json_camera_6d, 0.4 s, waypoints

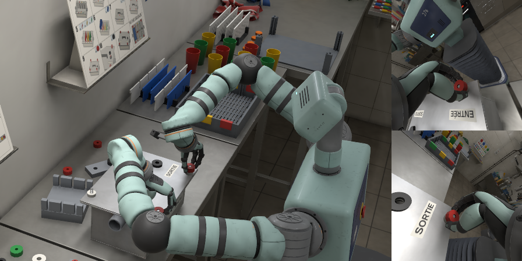R -16 105 1907, -10 84 53, 62 -36 69, 26, tips 13 19 104, 20 58 105, 5 57 105. L -97 212 1719, -10 84 53, -99 -3 -15, 24, tips 13 -19 105, 21 -54 106, 5 -57 106. Base. Camera 1256, 11 -84 -53
{"right": {"position": [-0.016, 0.105, 1.907], "rotation": [-0.775, -0.400, 0.489, 0.623, -0.359, 0.695], "gripper": 0.026, "thumb": [0.013, 0.019, 0.104], "index": [0.020, 0.058, 0.105], "middle": [0.005, 0.057, 0.105]}, "left": {"position": [-0.097, 0.212, 1.719], "rotation": [0.109, 0.536, -0.837, -0.989, -0.030, -0.148], "gripper": 0.024, "thumb": [0.013, -0.019, 0.105], "index": [0.021, -0.054, 0.106], "middle": [0.005, -0.057, 0.106]}, "base": [0.000, 0.000, 0.000]}

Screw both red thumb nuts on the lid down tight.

{"right": {"position": [-0.016, 0.106, 1.906], "rotation": [-0.181, -0.538, 0.824, 0.977, -0.005, 0.211], "gripper": 0.009, "thumb": [0.014, 0.032, 0.102], "index": [0.019, 0.054, 0.104], "middle": [0.005, 0.052, 0.103]}, "left": {"position": [-0.100, 0.212, 1.720], "rotation": [-0.550, 0.389, -0.739, -0.828, -0.369, 0.421], "gripper": 0.006, "thumb": [0.014, -0.037, 0.100], "index": [0.019, -0.046, 0.103], "middle": [0.005, -0.049, 0.103]}, "base": [0.000, 0.000, 0.000]}
